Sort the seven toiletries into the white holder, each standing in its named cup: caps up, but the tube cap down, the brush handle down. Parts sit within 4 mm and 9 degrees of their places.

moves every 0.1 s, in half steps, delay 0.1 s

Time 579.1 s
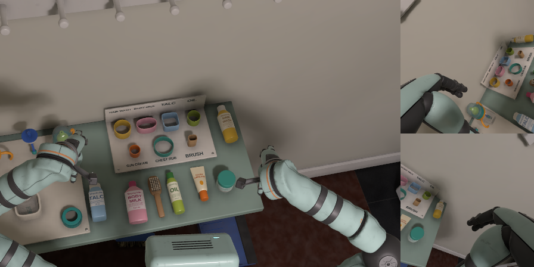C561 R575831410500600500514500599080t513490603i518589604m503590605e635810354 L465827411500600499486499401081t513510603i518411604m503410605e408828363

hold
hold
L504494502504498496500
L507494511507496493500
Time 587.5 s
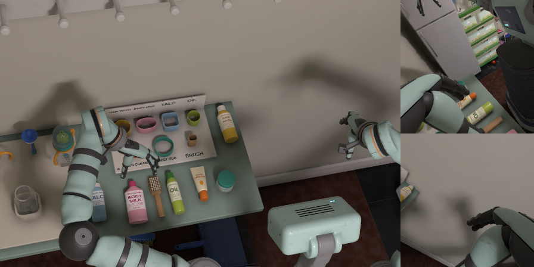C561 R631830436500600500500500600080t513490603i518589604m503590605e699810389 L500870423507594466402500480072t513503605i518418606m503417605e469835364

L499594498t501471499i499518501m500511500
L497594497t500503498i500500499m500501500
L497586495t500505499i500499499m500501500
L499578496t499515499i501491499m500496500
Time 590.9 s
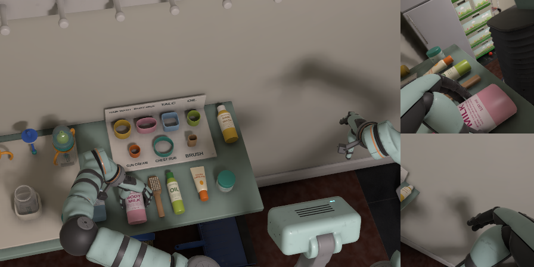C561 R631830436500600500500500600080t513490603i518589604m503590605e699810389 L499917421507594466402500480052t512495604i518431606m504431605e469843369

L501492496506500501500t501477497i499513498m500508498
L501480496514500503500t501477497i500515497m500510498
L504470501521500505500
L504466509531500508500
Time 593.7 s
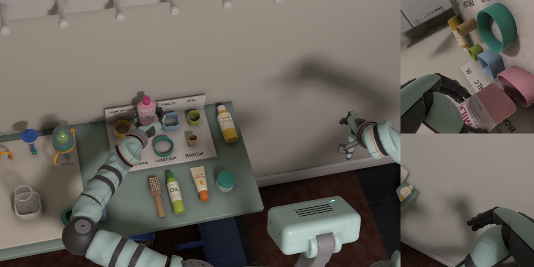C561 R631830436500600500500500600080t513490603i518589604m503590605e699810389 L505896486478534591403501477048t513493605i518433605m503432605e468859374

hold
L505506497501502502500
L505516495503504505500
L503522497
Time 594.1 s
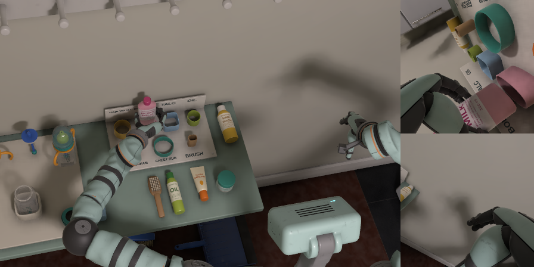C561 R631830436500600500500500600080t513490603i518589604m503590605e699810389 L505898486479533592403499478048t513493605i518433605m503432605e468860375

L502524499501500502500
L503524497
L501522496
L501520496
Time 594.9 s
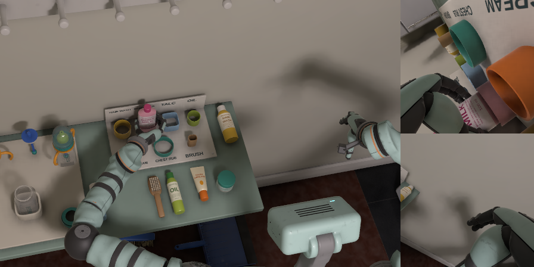C561 R631830436500600500500500600080t513490603i518589604m503590605e699810389 L505907486479532592402498478048t513493605i518433605m503432605e468869375

hold
L500496498
hold
Lt500482498i499510499m500507499
Lt500494500i500503500m500502500
L502498499t500501500i500499500m500499500
Lt500501500i500499500m500499500
Lt500502500i500498500m500498500
L500498498t500502500i500498500m500498500
L501496494498500500500t500505500i500493500m500493500
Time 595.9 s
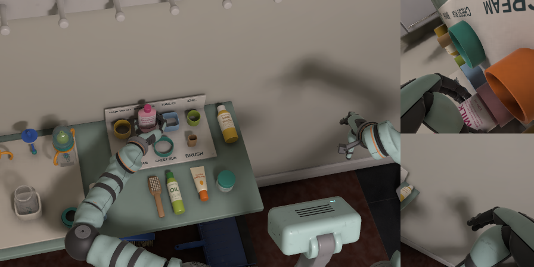C561 R631830436500600500500500600080t513490603i518589604m503590605e699810389 L505907486479532592402498478054t512496605i518430605m503430606e469870375

L506488483492500498500t500505500i500492500m500492500
L508480469484502496500t500502500
L502480459475504494500
L494482457469504492500
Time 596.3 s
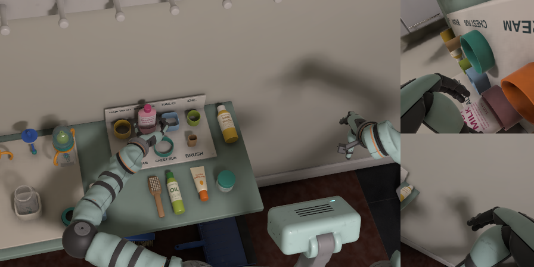C561 R631830436500600500500500600080t513490603i518589604m503590605e699810389 L506906481480541589402499479065t512500605i518423605m503423606e468863374

L485484453466506489500
L480486450466508489500
L474490448465508491500
L470490447465508491500
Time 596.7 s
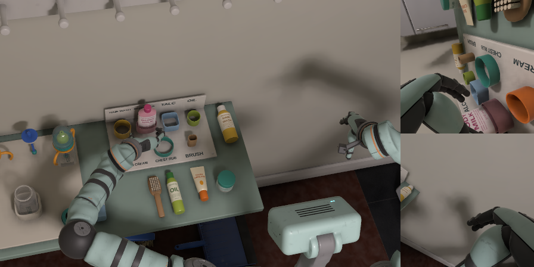C561 R631830436500600500500500600080t513490603i518589604m503590605e699810389 L503904471488562577401501484065t512499605i518422605m503422606e467850369

L467490444465510491500
L465492444465508491500
L462492445463506493500
L462492445462506495500
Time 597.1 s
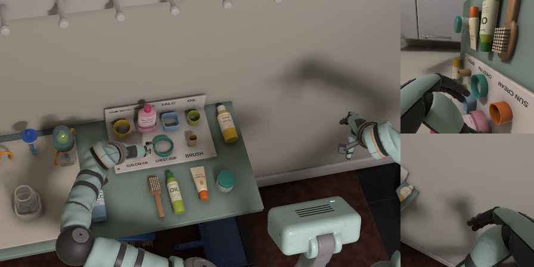C561 R631830436500600500500500600080t513490603i518589604m503590605e699810389 L495903458496581559401504488065t512499605i518422605m503422606e467844364

L460494445464504495500
L458496446464500497500
L460498447463498499500
L461498449463496499500
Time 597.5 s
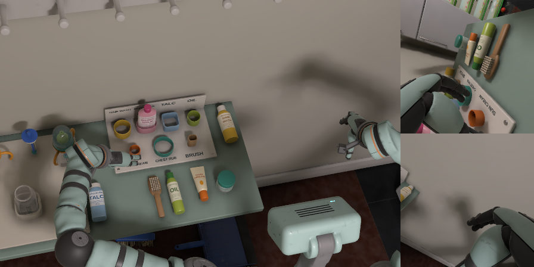C561 R631830436500600500500500600080t513490603i518589604m503590605e699810389 L487903446500594535401504489065t512499605i518422605m503422606e467842361

L463496451463496499500
L464498454463496499500
L465498458463494499500
L468498463464492497500
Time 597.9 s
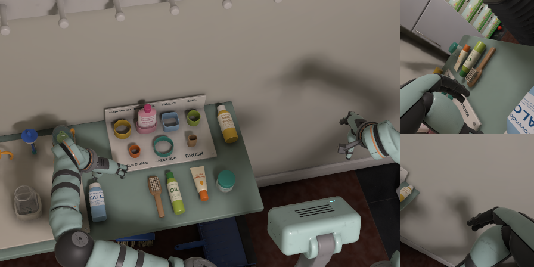C561 R631830436500600500500500600080t513490603i518589604m503590605e699810389 L478904435501600508401502484065t512499605i518422605m503422606e467842361

L471498466464494497500
L476500471466496498500
L481498477470498497500
L486498482478500497500e505510528
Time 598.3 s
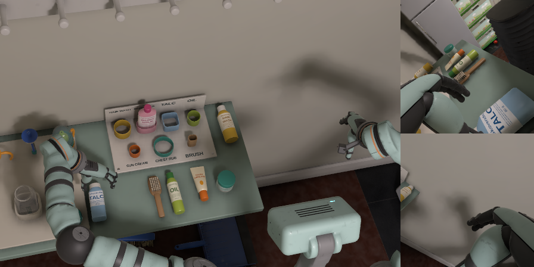C561 R631830436500600500500500600080t513490603i518589604m503590605e699810389 L472904427504598482402500480065t512499605i518422605m503422606e467845365

L494498490488500497500
hold
hold
L503512495t500498500i500502500m500502500
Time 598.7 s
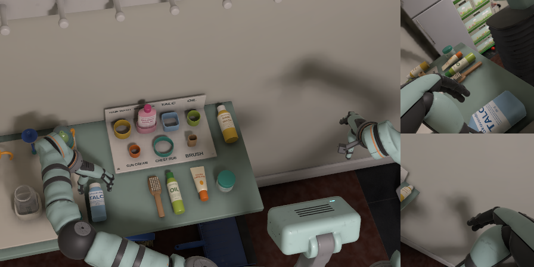C561 R631830436500600500500500600080t513490603i518589604m503590605e699810389 L470904426506597475402501479065t512499605i518422605m503422606e468846368

L504526493t500496500i500505500m500505500
L502536492
L502540492t500496500i500504500m500504500
L504532493m500501500
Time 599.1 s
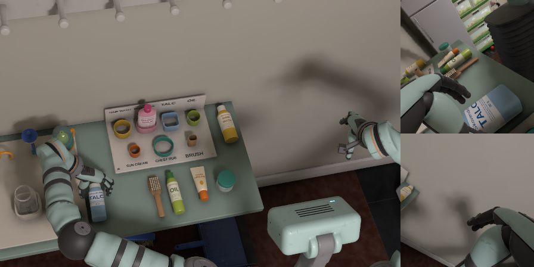C561 R631830436500600500500500600080t513490603i518589604m503590605e699810389 L470912424506597475402501480057t512496605i518427605m503427606e467848368

L503522495t501490500i500506500m500503499
L503514497t500499500i500501500m500501500
L503506497t500492500i500505500m500504500
Lt500503500i500498500m500499500
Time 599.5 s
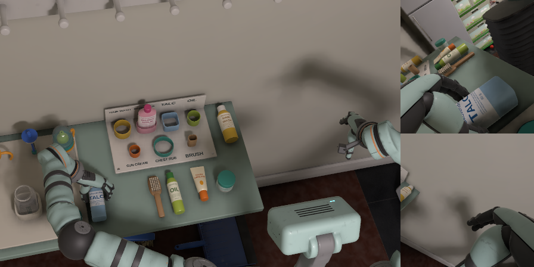C561 R631830436500600500500500600080t513490603i518589604m503590605e699810389 L471916424506597475402500480049t513491605i518430605m503429605e467849369

Lm500499500
hold
hold
Lt500498500i500503500m500503500
Lt500496500i500505500m500505500
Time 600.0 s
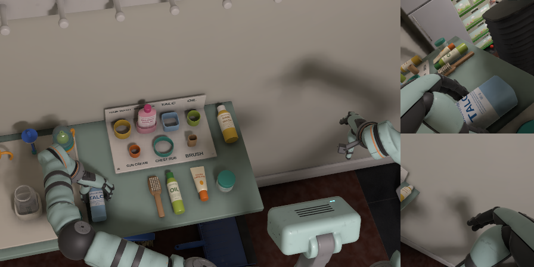C561 R631830436500600500500500600080t513490603i518589604m503590605e699810389 L471916424506597475402500480052t513493605i518429605m503428605e467849369

Lm500505500
Lt500496500i500505500m500505500
Lt500496500i500505500m500505500
Lt500496500i500505500m500505500
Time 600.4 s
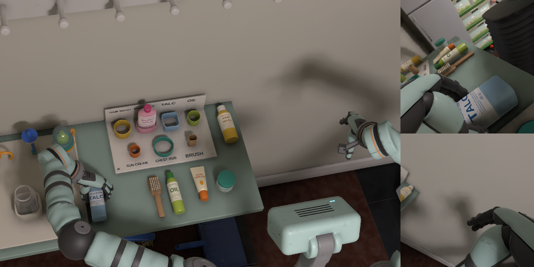C561 R631830436500600500500500600080t513490603i518589604m503590605e699810389 L471916424506597475402500480042t513489605i518434606m503434605e467849369

Lt500496500i500505500m500505500
Lt500499500i500501500m500501500
Lt500491499i500505499m500502499
Lt501482496i500510497m500504498
L502496499502500500500t501477495i499514497m500507498
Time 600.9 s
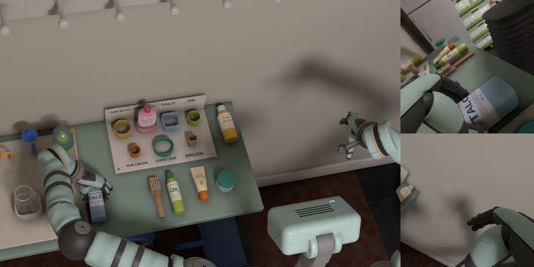C561 R631830436500600500500500600080t513490603i518589604m503590605e699810389 L471916424506597475402500480038t513488605i518437606m503437605e467849369

L503486497508500502500
L503474497516500504500t502478495i499516497m500509498
L510466502526504504500
L520462509532506504500
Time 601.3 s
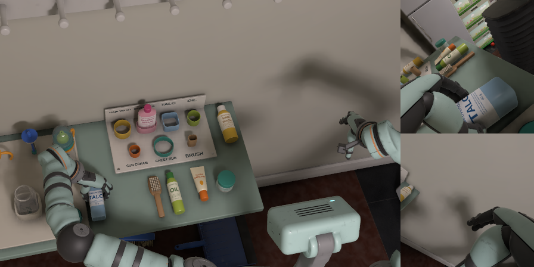C561 R631830436500600500500500600080t513490603i518589604m503590605e699810389 L471914424504598481402500480035t513485605i517438605m503438605e467847366

L528464519535508500500
L534468527535510499500
L541468535533512498500
L546470540534512496500
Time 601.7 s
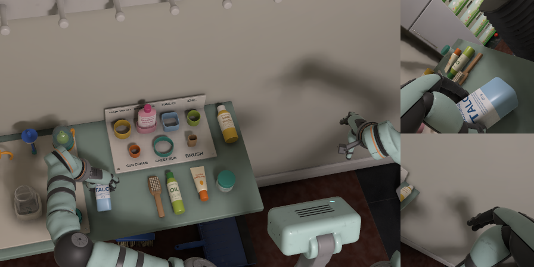C561 R631830436500600500500500600080t513490603i518589604m503590605e699810389 L477907430503600509401504488035t513486605i517439606m503438605e467841359

L550472546534510496500
L554472548536508497500
L555474551536508497500
L557476553536506497500
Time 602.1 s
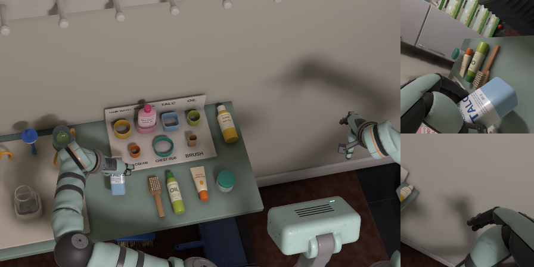C561 R631830436500600500500500600080t513490603i518589604m503590605e699810389 L487902440506595531400508496035t513486605i517439606m503438605e467841359

L560480556536500497500
L562480559537496499500
L561482561536492503500
L561482561534490502500t500477494m501507498
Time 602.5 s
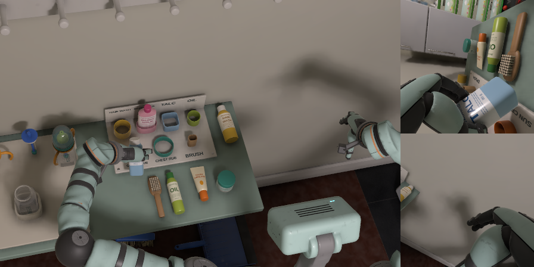C561 R631830436500600500500500600080t513490603i518589604m503590605e699810389 L499898454508583555400510499035t513486605i517439606m503439605e467842362

L559484560534486504500
L555488559533484508500
L554490557531484510500
L550490554531484510500e518498550
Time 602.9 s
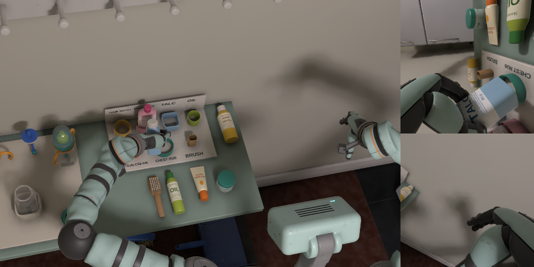C561 R631830436500600500500500600080t513490603i518589604m503590605e699810389 L511895469498567574401506492035t512486604i517439606m504438605e468846369

L542492548529486509500e524476551
L536494538525490508500e533458556
L531494534525492508500e539456557
L520498536530490512500e539470557
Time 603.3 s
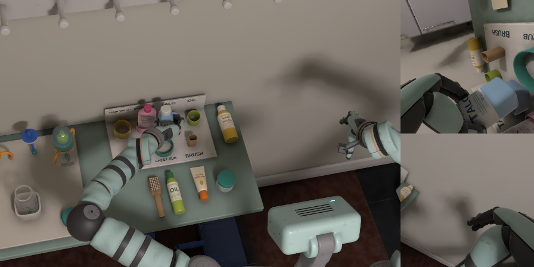C561 R631830436500600500500500600080t513490603i518589604m503590605e699810389 L520893480487550585402503483035t512486604i517439606m504438605e473841379

L516502537530490512500
L508502533527494509500
L504504524519498507500
L504500509510500502500
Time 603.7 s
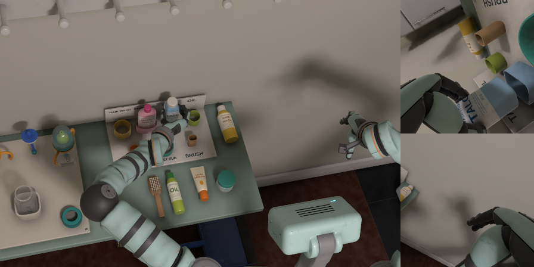C561 R632830436500600500500500600080t513490603i518589604m503590605e699810389 L523893488478530593403500477035t512486604i517439606m504438605e479838389

Lt502478495
hold
hold
L502508499498500500500
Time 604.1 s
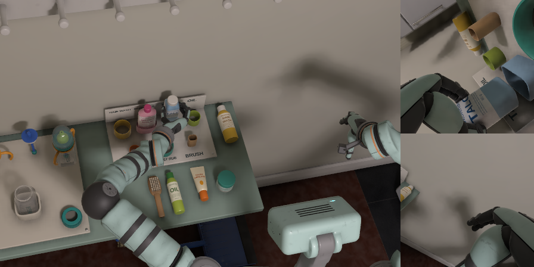C561 R631830436500600500500500600080t513490603i518589604m503590605e699810389 L523894490478526594403500477035t513486605i517439606m504438605e479840390

L502518500495500497500
L502522500
L502522499
L501524496
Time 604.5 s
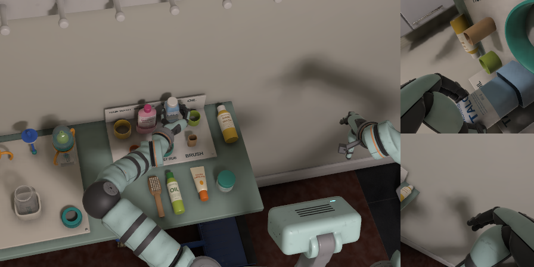C561 R631830436500600500500500600080t513490603i518589604m503590605e699810389 L524898490479529593403501477035t513486605i517439606m504438605e480843392

L501522496
L502518499e509508515
L502514499
L500508498
